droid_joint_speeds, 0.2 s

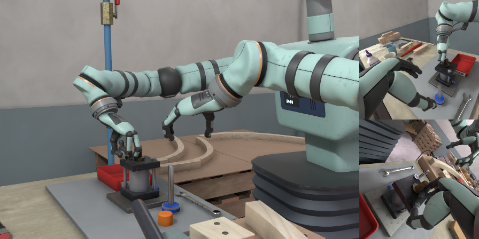R joints 83 30 -58 57 145 -106 -46, 548 -41 111, 0 0 -100, -52 86 1, 13, tips 14 20 91, 16 56 92, 6 36 57. L joints 54 76 -36 130 91 -61 85, 448 130 200, -11 -56 -82, -98 20 0, 60, tips 12 -3 105, 20 -75 105, 6 -76 105. Torso joints 221. Base. Camera 706 865 346, -30 -94 -15, -95 31 0

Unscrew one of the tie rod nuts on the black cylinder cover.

[0.00, 0.00, 0.00, 0.01, 0.00, 0.00, 0.01, 0.85, 0.001, 0.016, 0.000, -0.003, -0.008, -0.002, 0.000, 0.002, 0.011, 0.00, 0.00, 0.00, 0.00, 0.00, 0.00, 0.00, 0.25, 0.000, 0.000, 0.000, 0.000, 0.000, 0.000, 0.000, 0.000, 0.000, 0.000, 0.000, 0.000, 0.00]
